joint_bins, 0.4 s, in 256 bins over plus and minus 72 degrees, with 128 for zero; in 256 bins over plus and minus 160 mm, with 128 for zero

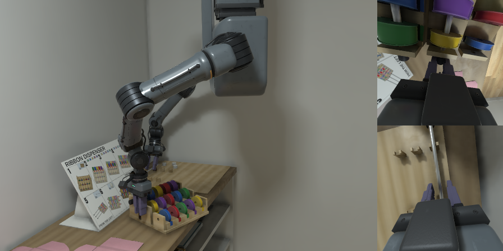R joints 41 53 -93 31 -35 47 12, 390 -561 42, 18 46 -87, 93 -37 0, 34. L joints 69 13 -121 85 -53 -18 25, 378 73 72, 1 1 -100, -69 72 0, 19. Torso joints 762. Base. Camera 205 1434 677, -2 -98 -20, -100 2 -3

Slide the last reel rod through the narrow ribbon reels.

128 126 124 124 132 131 131 5 128 128 128 129 127 127 129 0 127 128 128 128
